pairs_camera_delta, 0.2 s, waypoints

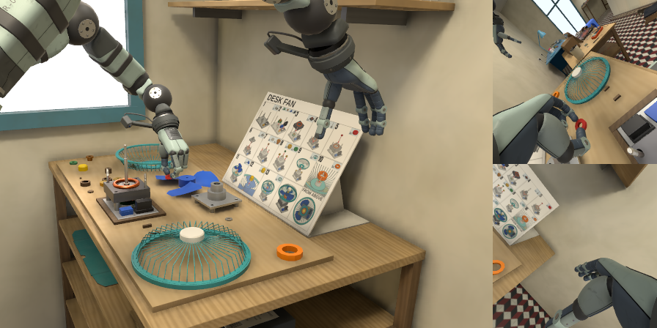R 153 -53 719, -4 95 30, 86 -12 50, 81, tips 13 -10 103, 18 89 104, 3 90 105, -11 90 102. L -179 32 1107, -5 97 24, -60 -22 77, 7, tips 15 -24 91, 15 -50 92, 5 -38 54, -8 -35 49. Base. Camera 469, 4 -95 -30

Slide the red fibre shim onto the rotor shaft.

R: position x=+0 y=+0 z=+0 rotation rx=-0.1 ry=+0.0 rz=+0.0 | L: position x=-37 y=-37 z=+3 rotation rx=-0.1 ry=-3.4 rz=+0.6 grip=-7 thumb thumb_x=+0 thumb_y=-3 thumb_z=-2 index index_x=+1 index_y=+5 index_z=-2 middle middle_x=+0 middle_y=+0 middle_z=+0 ring ring_x=+0 ring_y=+0 ring_z=+0 | base forward=+0 left=+0 turn_left=+0.0
